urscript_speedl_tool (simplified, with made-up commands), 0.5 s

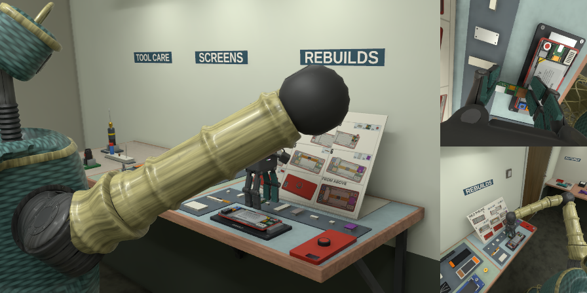R 98 441 1240, 1 100 1, -73 1 -69, 62. Camera 494, -1 23 97, 100 4 0

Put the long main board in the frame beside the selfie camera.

speedl(in_tool([-0.039, 0.114, 0.004, 0.00, 0.00, 0.00]), a=5)
rq_move(122)
